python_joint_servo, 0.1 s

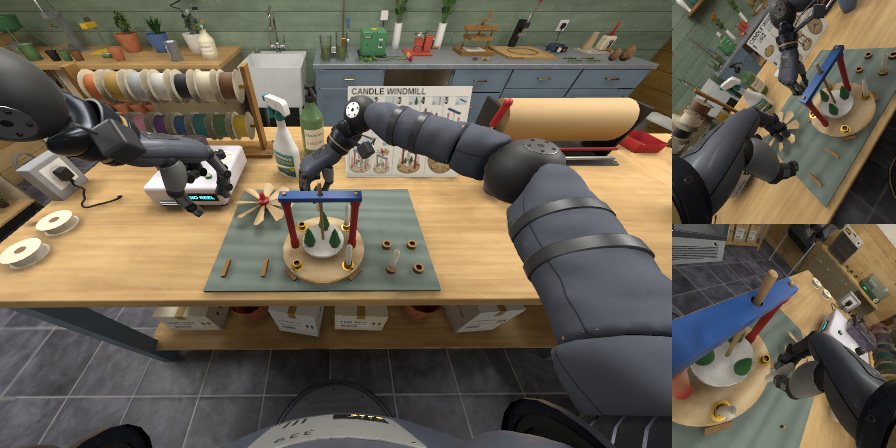R joints 92 16 -92 63 125 -68 -60, 579 23 126, -2 1 -100, -19 98 2, 4, tips 15 36 124, 24 57 126, 6 54 125, -10 43 56, -22 42 51. L joints 94 67 -63 129 89 -82 35, 429 202 259, 0 0 -100, -87 49 0, 39, tips 15 -20 125, 24 -74 125, 6 -74 126, -10 -40 66, -22 -39 60. Torso joints 715. Base. Head -3 49. Camera 128 -3 524, 66 -3 -75, -5 -100 0
right.servo_j([1.600, 0.272, -1.614, 1.099, 2.189, -1.195, -1.050])
right.gripper.move(0.004)
right.move_thumb(0.015, 0.036, 0.124)
right.move_index(0.024, 0.057, 0.126)
right.move_middle(0.006, 0.054, 0.125)
right.move_ring(-0.010, 0.043, 0.056)
right.move_little(-0.022, 0.042, 0.051)
left.servo_j([1.634, 1.161, -1.107, 2.252, 1.560, -1.426, 0.604])
left.gripper.move(0.039)
left.move_thumb(0.015, -0.020, 0.125)
left.move_index(0.024, -0.074, 0.125)
left.move_middle(0.006, -0.074, 0.126)
left.move_ring(-0.010, -0.040, 0.066)
left.move_little(-0.022, -0.039, 0.060)
torso.move(0.715)
base.move(0.000, 0.000, 0.000)
head.move(-0.050, 0.849)

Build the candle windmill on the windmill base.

right.servo_j([1.576, 0.183, -1.609, 1.066, 2.179, -1.199, -1.075])
right.gripper.move(0.000)
right.move_thumb(0.016, 0.046, 0.121)
right.move_index(0.023, 0.051, 0.124)
right.move_middle(0.006, 0.050, 0.123)
right.move_ring(-0.011, 0.043, 0.056)
left.servo_j([1.635, 1.160, -1.107, 2.253, 1.560, -1.427, 0.605])
left.move_thumb(0.015, -0.019, 0.125)
left.move_index(0.024, -0.073, 0.125)
left.move_middle(0.006, -0.073, 0.126)
left.move_little(-0.021, -0.039, 0.059)
head.move(-0.052, 0.848)
